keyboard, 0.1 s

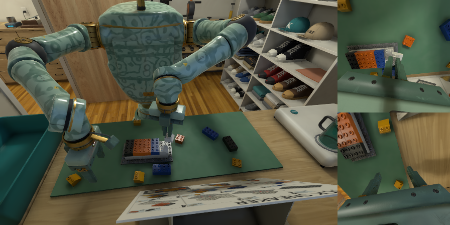R -217 431 253, 0 100 0, 4 0 -100, 71. L -3 425 384, 0 100 1, 97 0 -23, 8. Base. Camera 1366, 0 65 76, 100 0 0

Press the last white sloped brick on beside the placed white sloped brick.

L> a4 q4 x8
